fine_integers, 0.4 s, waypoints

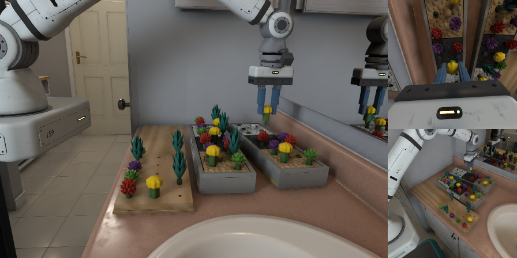R 717 130 144, -1 0 -100, -95 -30 1, 28. Base. Camera 577 -630 302, -8 96 -28, 100 9 2
71734,12955,14429,25283,-18579,-79,2761,0,0,0

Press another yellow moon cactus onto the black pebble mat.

72883,13783,11600,25081,-18953,-47,99,11,0,1
